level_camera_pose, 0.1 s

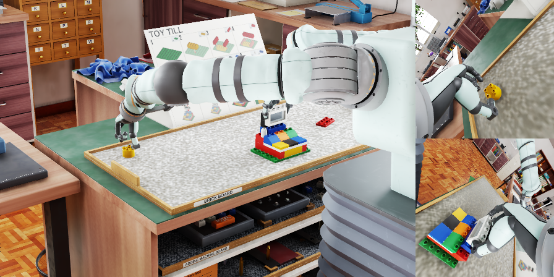R 188 615 1705, 0 100 0, -79 0 -62, 38, tips 13 7 98, 13 78 100, 6 37 53. L -200 689 1653, 0 100 0, 62 0 -79, 29, tips 13 -11 91, 13 -68 91, 6 -36 62. Camera 723, 0 37 93, 100 -1 0
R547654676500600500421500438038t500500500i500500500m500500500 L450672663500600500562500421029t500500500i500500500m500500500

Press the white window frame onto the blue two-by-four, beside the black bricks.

R547654677500600500421500439023t500506499i500489500m500500501 Lm500500499
